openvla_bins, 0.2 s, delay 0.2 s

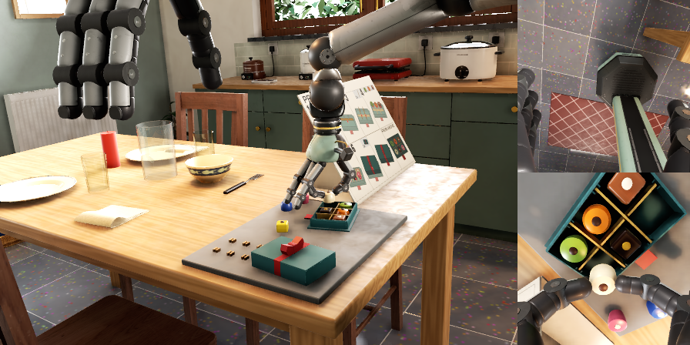R 158 54 1124, 6 96 27, -91 16 -39, 20, tips 0 -20 129, 23 94 136, 0 18 131, -23 93 137. L -78 -72 398, 7 96 28, 44 -28 85, 126, tips 0 76 145, 23 -74 147, 0 -74 147, -23 -74 147. Base. Camera 424, -7 -96 -28

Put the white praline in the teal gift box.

128 132 129 128 128 128 11 128 128 128 128 128 128 128 128 128 128 128 128 128 128 128 128 128 128 255 128 128 128 128 128 128 128 128 128 128 128 128 128 128 128
